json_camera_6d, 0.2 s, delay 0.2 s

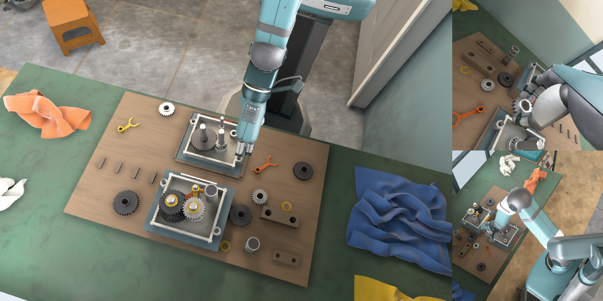R 55 -18 752, -3 41 91, -36 85 -39, 28, tips 15 23 124, 24 66 126, 6 67 125. Base. Camera 858, 3 -40 -92
{"arm": {"position": [0.055, -0.018, 0.752], "rotation": [0.934, 0.335, -0.123, -0.356, 0.850, -0.389], "gripper": 0.028, "thumb": [0.015, 0.023, 0.124], "index": [0.024, 0.066, 0.126], "middle": [0.006, 0.067, 0.125]}, "base": [0.000, 0.000, 0.000]}

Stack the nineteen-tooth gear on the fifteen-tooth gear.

{"arm": {"position": [-0.007, -0.066, 0.765], "rotation": [0.865, 0.469, -0.178, -0.501, 0.784, -0.367], "gripper": 0.014, "thumb": [0.017, 0.042, 0.120], "index": [0.023, 0.057, 0.123], "middle": [0.006, 0.059, 0.122]}, "base": [0.000, 0.000, 0.000]}
